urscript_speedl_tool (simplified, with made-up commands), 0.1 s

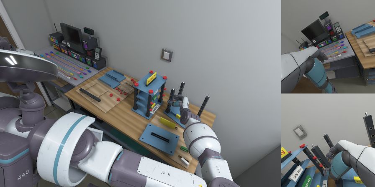R 262 742 758, -58 47 67, 73 -6 68, 24, tips 21 35 154, 34 80 155, 9 78 155. L -776 648 963, 0 100 -1, -26 -1 -97, 119, tips 21 14 152, 30 -130 154, 6 -130 154. Base. Camera 890, 3 67 74, 100 -5 0

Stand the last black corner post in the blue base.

right: speedl(in_tool([0.000, 0.000, 0.000, 0.00, 0.00, 0.00]), a=5)
right: rq_move(183)
right: set_thumb([0.000, 0.000, 0.000])
right: set_index([0.000, 0.000, 0.000])
right: set_middle([0.000, -0.010, 0.000])
left: speedl(in_tool([0.000, 0.000, 0.000, 0.00, 0.00, 0.00]), a=5)
left: rq_move(0)
left: set_thumb([0.000, 0.000, 0.000])
left: set_index([0.000, 0.000, 0.000])
left: set_middle([0.000, 0.000, 0.000])
set_base([0.000, 0.000, 0.00])
